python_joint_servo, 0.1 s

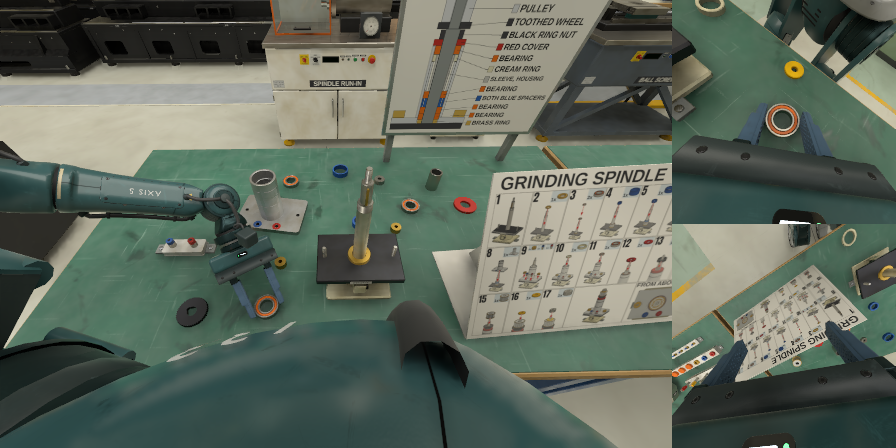R joints -14 135 32 100 -45 93 -150, 386 -306 391, 0 0 -100, 0 100 0, 110. L joints 79 65 -114 110 -54 66 -109, 264 204 20, -51 -53 -67, -72 69 0, 46. Torso joints 428. Base. Head 15 50. Camera 104 20 501, 62 17 -77, 26 -97 0
right.servo_j([-0.236, 2.354, 0.565, 1.742, -0.787, 1.623, -2.625])
right.gripper.move(0.110)
left.servo_j([1.378, 1.129, -1.996, 1.913, -0.947, 1.144, -1.904])
left.gripper.move(0.046)
torso.move(0.428)
base.move(0.000, 0.000, 0.000)
head.move(0.263, 0.873)

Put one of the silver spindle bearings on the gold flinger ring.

right.servo_j([-0.235, 2.353, 0.565, 1.743, -0.787, 1.623, -2.625])
left.servo_j([1.396, 1.143, -1.988, 1.933, -0.944, 1.160, -1.886])
left.gripper.move(0.039)
